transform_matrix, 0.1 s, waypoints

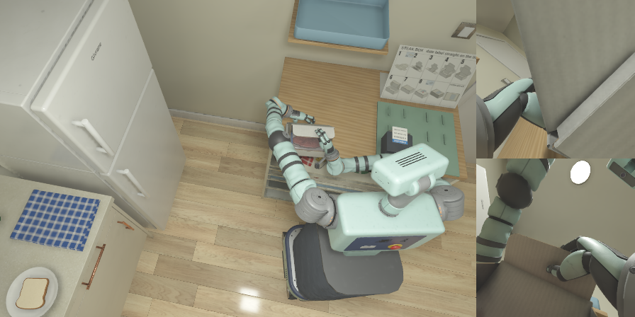R 443 134 1064, 84 51 21, -26 4 96, 0, tips 14 37 103, 18 50 104, 3 44 104. L 571 152 923, -7 -42 -90, 14 89 -43, 80, tips 13 7 104, 18 -85 105, 3 -86 105. Base. Camera -258 495 2250, 44 0 -90, -3 -100 -1
right matrix: -0.482 -0.265 0.835 0.443 0.860 0.038 0.508 0.134 -0.166 0.964 0.209 1.064; gripper: 0.000; thumb: 0.014 0.037 0.103; index: 0.018 0.050 0.104; middle: 0.003 0.044 0.104
left matrix: -0.988 0.137 -0.067 0.571 0.153 0.894 -0.421 0.152 0.002 -0.426 -0.905 0.923; gripper: 0.080; thumb: 0.013 0.007 0.104; index: 0.018 -0.085 0.105; middle: 0.003 -0.086 0.105
base: 0.000 0.000 0.000

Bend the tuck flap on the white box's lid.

right matrix: -0.489 -0.218 0.844 0.447 0.862 0.028 0.507 0.134 -0.134 0.976 0.174 1.052; thumb: 0.012 0.051 0.097; index: 0.018 0.043 0.102; middle: 0.004 0.036 0.099
left matrix: -0.989 0.134 -0.065 0.572 0.148 0.895 -0.421 0.152 0.002 -0.426 -0.905 0.922; gripper: 0.079; index: 0.018 -0.086 0.106
